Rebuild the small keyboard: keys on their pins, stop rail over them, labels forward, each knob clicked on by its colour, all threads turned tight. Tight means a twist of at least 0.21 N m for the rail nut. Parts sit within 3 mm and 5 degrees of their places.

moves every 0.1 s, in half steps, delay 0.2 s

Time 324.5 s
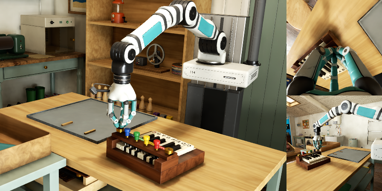C515 R485607545500600500573500568010t500487647i511496647m508510647r492511647l488496646e541509623

R501520503501584498500i501500500
R501520503501602498500
R501518503500606500500r500499501
R501518503500608500500m500501501
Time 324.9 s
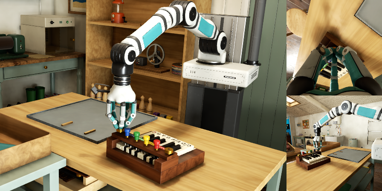C515 R485607545500600500597500522009t500487647i511496646m507509646r493510646l489497646e540510623

R501518503501608498500i501501501
R500518504501606498500m499502501r499500501
R500518504501606498500
R500518504502606501500r498501501
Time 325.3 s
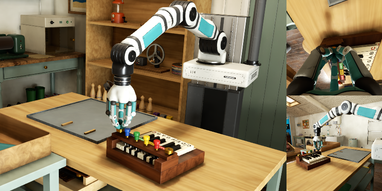C515 R485607545500600499584500446008t500487647i511496646m508509646r494509646l489496646e540510623

R500518504502606501500m499503501
R500518504501608498500
R500518504501608498500r498501501
R500518504501606498500i502502501m499503501
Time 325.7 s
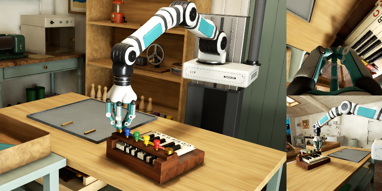C515 R485607545500600499530500405008t500487647i511496646m508509646r494509646l489496646e540510623

R502518505500606500500r497501501
R502518505501606498500i502502502l499500501
R500518504501606498500m499503502
R500518504501608498500
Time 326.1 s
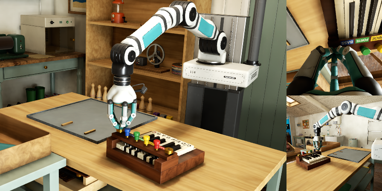C515 R485607545500600499452499412009t500487647i511496646m507509646r493510646l489496646e541510623

R499518506503608499500
R499518506503606499500m500503502
R501518507501606498500i504501502m500504501
R501518507501608498500r500500501
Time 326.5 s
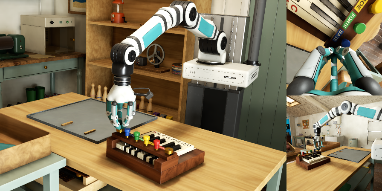C515 R485607545500600500402500482009t500487647i510496647m506509647r492510646l489496646e541510623

R501518507501608498500
R502518505501606498500i505501501
R502518505501606498500
R502518505501606498500
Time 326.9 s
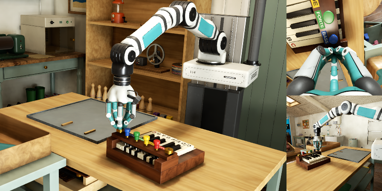C515 R485607545500600499419500558009t500487647i511496647m507511647r493510647l489496646e540510623

R502518505501606498500m500503501r500501500
R502518505501608498500
R502518505501608498500
R502518505501606498500
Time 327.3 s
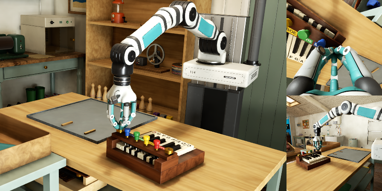C515 R485607545500600499475500597009t500487647i512497646m507510646r493510646l489496646e540510623

R502518505500578500500m500502502
R502518505500536500500i503500502
R503518504501510498500m501502502r500500501
Ri502499502l498499501
